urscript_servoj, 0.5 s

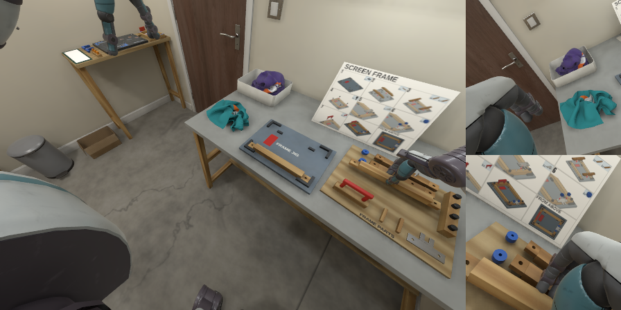R joints 78 61 -62 106 39 -69 62, 757 -354 64, 0 0 -100, 97 -25 0, 25, tips 21 36 153, 30 81 154, 6 82 154. L joints 37 80 28 119 82 -95 24, 541 517 446, 0 0 -100, -100 0 0, 119, tips 21 13 152, 30 -130 154, 6 -130 154. Torso joints 450. Base. Camera 197 35 600, 55 29 -78, 46 -89 0
servoj([1.3666, 1.0573, -1.0865, 1.8562, 0.6849, -1.2117, 1.0856]) # right
rq_move(202) # right
set_thumb([0.021, 0.036, 0.153]) # right
set_index([0.030, 0.081, 0.154]) # right
set_middle([0.006, 0.082, 0.154]) # right
servoj([0.6375, 1.3899, 0.4829, 2.0794, 1.4346, -1.6585, 0.4207]) # left
rq_move(0) # left
set_thumb([0.021, 0.013, 0.152]) # left
set_index([0.030, -0.130, 0.154]) # left
set_middle([0.006, -0.130, 0.154]) # left
set_torso([0.450])
set_base([0.000, 0.000, 0.0000])

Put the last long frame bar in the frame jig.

servoj([1.4261, 0.9733, -1.1019, 1.8550, 0.6896, -1.3093, 1.1116]) # right
rq_move(233) # right
set_thumb([0.024, 0.058, 0.146]) # right
set_index([0.029, 0.065, 0.150]) # right
set_middle([0.006, 0.077, 0.152]) # right
servoj([0.6366, 1.3895, 0.4814, 2.0776, 1.4338, -1.6569, 0.4191]) # left
set_base([0.000, 0.000, -0.0002])
